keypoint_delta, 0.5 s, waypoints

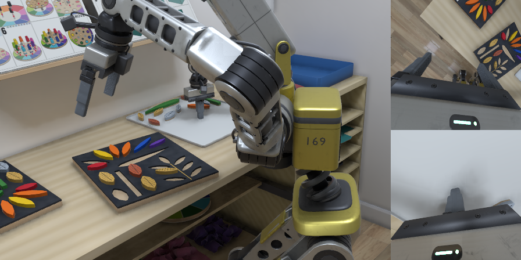R -24 651 1710, -1 100 1, -90 -1 -44, 0. L -217 282 873, -39 91 12, 28 0 96, 110. Base. Camera 668, -3 38 92, 100 7 0

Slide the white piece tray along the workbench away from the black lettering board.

R549508452502500497502500497 L500499501 B500500500
